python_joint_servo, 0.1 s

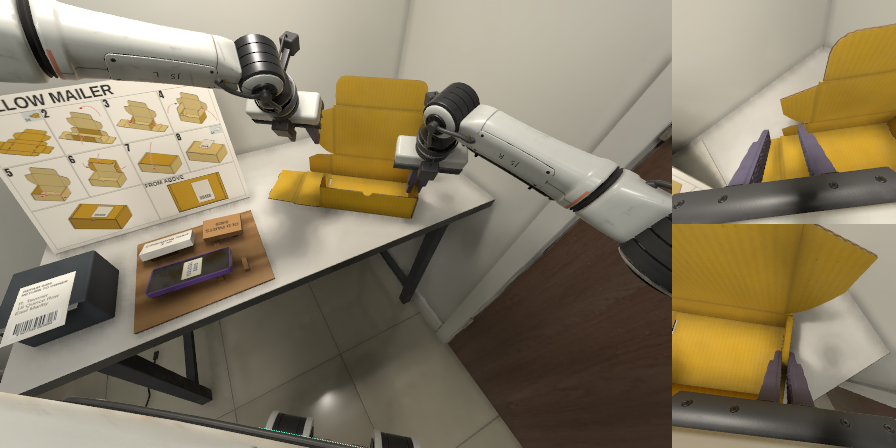R joints 77 18 -74 71 -125 82 52, 653 -106 795, 40 -2 -91, -3 -100 0, 9. L joints 113 30 -120 88 -108 50 67, 681 167 893, 66 -2 -75, -3 -100 0, 46. Torso joints 242. Base. Head 9 49. Camera 147 12 1208, 65 10 -75, 15 -99 0
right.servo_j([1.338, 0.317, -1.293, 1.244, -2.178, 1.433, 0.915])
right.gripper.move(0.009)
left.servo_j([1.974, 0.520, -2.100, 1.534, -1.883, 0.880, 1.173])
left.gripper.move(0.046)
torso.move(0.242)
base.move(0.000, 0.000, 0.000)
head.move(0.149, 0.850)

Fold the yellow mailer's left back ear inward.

right.servo_j([1.338, 0.317, -1.294, 1.244, -2.180, 1.433, 0.916])
right.gripper.move(0.000)
left.servo_j([1.914, 0.513, -2.116, 1.492, -2.113, 0.786, 1.311])
head.move(0.147, 0.849)
